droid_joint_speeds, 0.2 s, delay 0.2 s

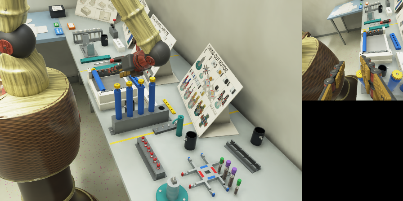R joints 32 7 43 97 29 81 38, 367 -51 314, -29 75 -59, 95 16 -26, 41. Torso joints 340. Base. Camera 121 -1007 886, 31 75 -59, 93 -36 3

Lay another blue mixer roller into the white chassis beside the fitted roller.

[0.28, 0.77, 0.20, -0.39, 0.31, 0.09, -0.71, 0.69, 0.000, 0.000, 0.000, 0.00]
